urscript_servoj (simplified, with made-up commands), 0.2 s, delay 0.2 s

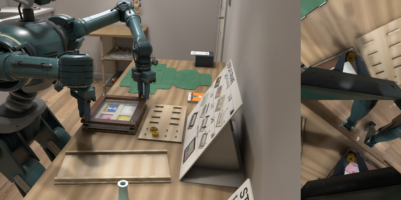R joints 97 23 -105 139 -95 77 -115, 235 -61 60, 0 0 -100, -76 65 0, 31. L joints 112 40 -124 112 -81 66 116, 419 173 60, 0 0 -100, 77 -63 0, 31. Torso joints 329. Base. Camera 660 -1060 588, -16 90 -40, 99 17 0
right: servoj([1.6951, 0.4084, -1.8262, 2.4229, -1.6519, 1.3492, -2.0015])
right: rq_move(183)
left: servoj([1.9554, 0.6902, -2.1670, 1.9523, -1.4095, 1.1552, 2.0228])
left: rq_move(184)
set_torso([0.329])
set_base([0.000, 0.000, 0.0000])

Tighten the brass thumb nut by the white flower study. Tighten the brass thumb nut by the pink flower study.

right: servoj([1.6767, 0.4108, -1.8081, 2.4231, -1.6552, 1.3714, -1.1907])
right: rq_move(227)
left: servoj([1.9185, 0.7142, -2.1176, 1.9547, -1.4325, 1.1881, 1.2131])
left: rq_move(226)
